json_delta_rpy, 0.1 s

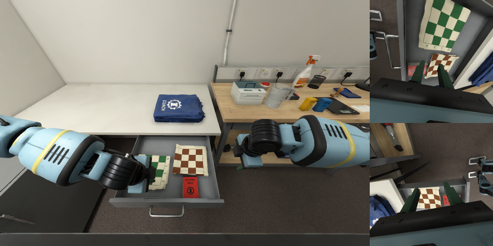R 416 -219 963, 24 -1 -97, -97 -1 -24, 60. L 368 132 925, 38 -16 -91, 92 0 39, 32. Base. Head 0 42. Camera 138 0 1416, 74 0 -67, 0 -100 0

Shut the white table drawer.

{"left": {"position": {"x": -9.9, "y": -5.6, "z": -6.7}, "rotation": {"roll": 1.3, "pitch": -0.5, "yaw": 0.7}, "grip": 0.27}}
